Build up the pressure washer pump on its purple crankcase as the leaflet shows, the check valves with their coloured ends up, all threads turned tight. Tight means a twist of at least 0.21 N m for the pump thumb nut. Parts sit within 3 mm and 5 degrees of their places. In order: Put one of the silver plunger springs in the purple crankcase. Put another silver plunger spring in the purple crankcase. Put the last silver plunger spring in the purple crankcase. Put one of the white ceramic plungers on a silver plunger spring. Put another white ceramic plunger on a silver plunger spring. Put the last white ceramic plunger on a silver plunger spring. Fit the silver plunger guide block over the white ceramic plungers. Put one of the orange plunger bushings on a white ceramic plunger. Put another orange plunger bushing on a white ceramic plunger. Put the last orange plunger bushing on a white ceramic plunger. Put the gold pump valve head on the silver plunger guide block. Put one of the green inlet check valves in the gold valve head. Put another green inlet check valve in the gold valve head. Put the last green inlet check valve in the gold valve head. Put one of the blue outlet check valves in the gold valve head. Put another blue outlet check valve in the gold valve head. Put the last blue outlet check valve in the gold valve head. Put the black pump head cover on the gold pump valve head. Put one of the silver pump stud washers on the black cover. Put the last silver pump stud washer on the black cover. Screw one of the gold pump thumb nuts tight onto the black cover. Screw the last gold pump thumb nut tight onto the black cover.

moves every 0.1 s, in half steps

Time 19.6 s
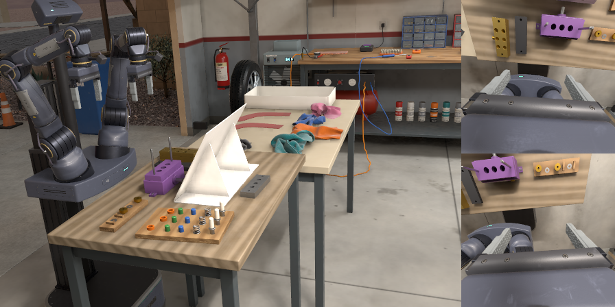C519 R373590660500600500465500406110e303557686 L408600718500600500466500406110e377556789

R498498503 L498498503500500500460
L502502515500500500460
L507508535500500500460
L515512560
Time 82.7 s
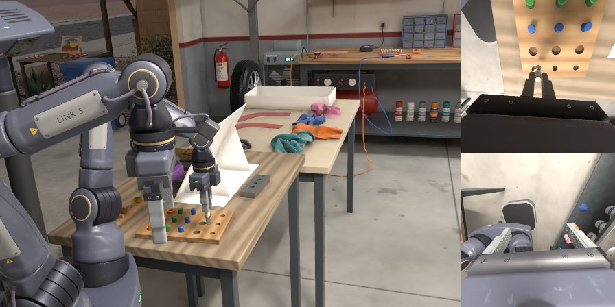C519 R470590426500600500503500400110e397557423 L473658583500600500535500594012e408556576

L447444585
L446448594
L449450598
L453452602
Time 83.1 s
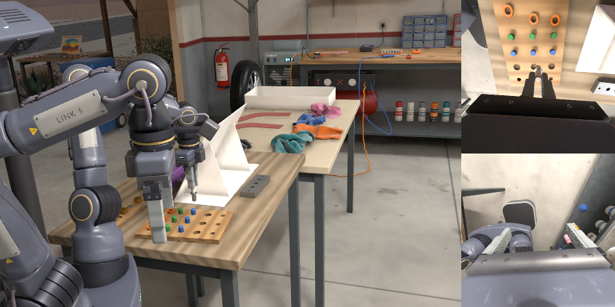C519 R470590426500600500503500400110e396557423 L461647603500600500535500594012e392559582

L456456604
L458460605
L460462606
L464466607
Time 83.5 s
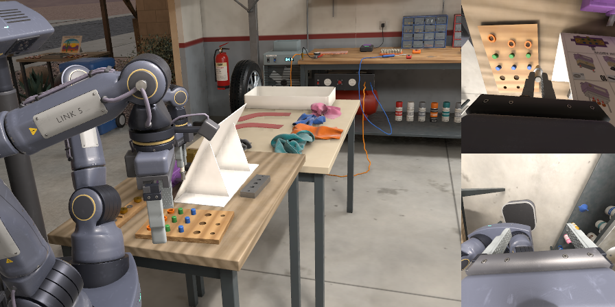C519 R470590426500600500503500400110e396557423 L452638626500600500535500594012e391558581

L465468609
L466470612
L466472615
L469480610
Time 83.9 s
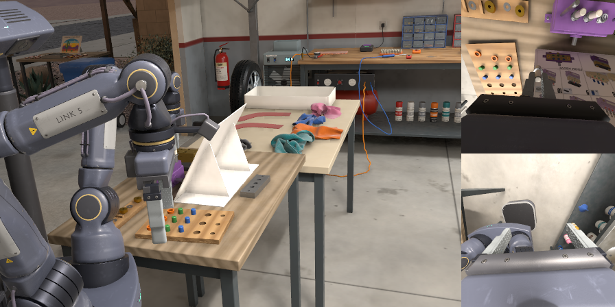C519 R470590426500600500503500400110e396557423 L444631651500600500535500594012e414558580

L467486613
L466492612
L463500613
L461514612
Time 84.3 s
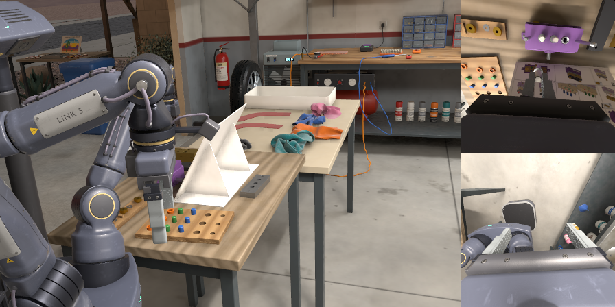C519 R470590426500600500503500400110e396557423 L436629676500600500535500594012e430573598

L461532607
L469550584
L475562557
L487554530
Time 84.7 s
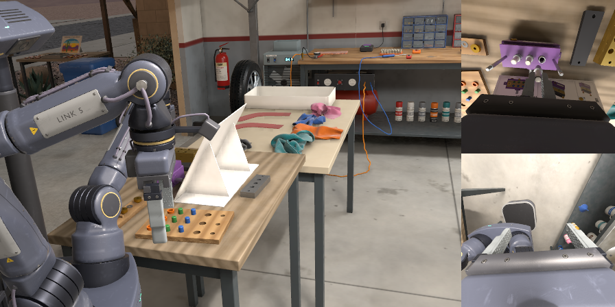C519 R470590426500600500503500400110e396557423 L429640694500600499535501593012e427591617

L496542511
L499524502
hold
L499498497
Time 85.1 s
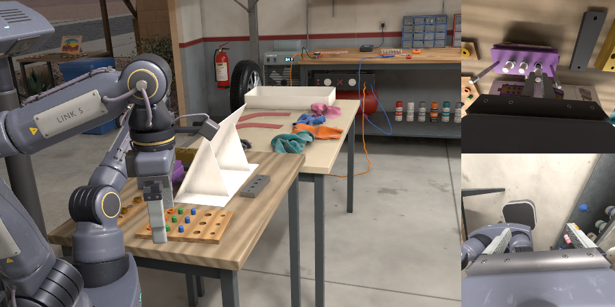C519 R470590426500600500503500400110e396557423 L429646696500600500535500594012e428593618

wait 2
L501500498
L502502497
L500506496
L499508497
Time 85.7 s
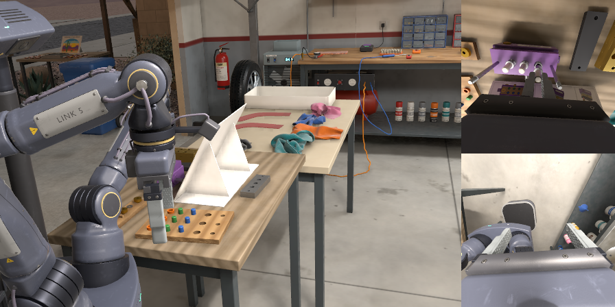C519 R470590426500600500503500400110e396557423 L429647696500600500535500594012e428593617

L501510498
L502510497
L502508497
L499508497
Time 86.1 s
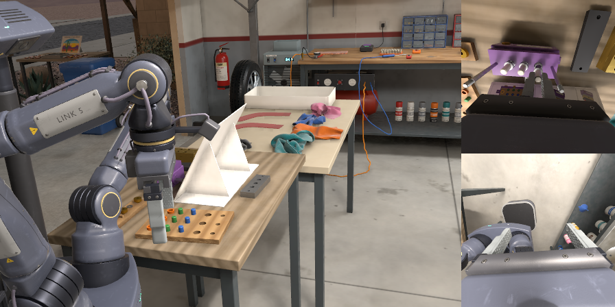C519 R470590426500600500503500400110e396557423 L429649696500600500535500594012e429593617

L499510497
L501510498
L501510498
L499510497
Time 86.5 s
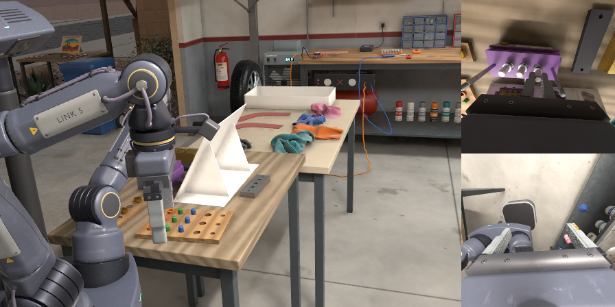C519 R470590426500600500503500400110e396557423 L429652696500600500535500594012e429593617

L499510497
L501508498500500500512
L501506498
L499502497
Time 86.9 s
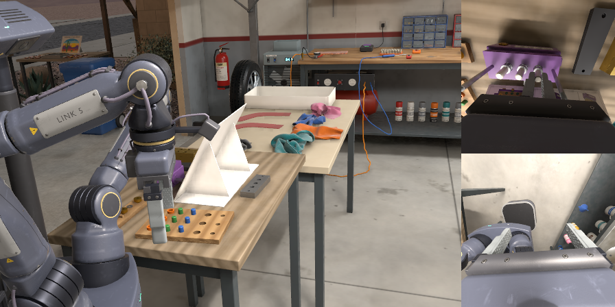C519 R470590426500600500503500400110e396557423 L429654696500600500535500594012e429594618

hold
hold
hold
hold
hold
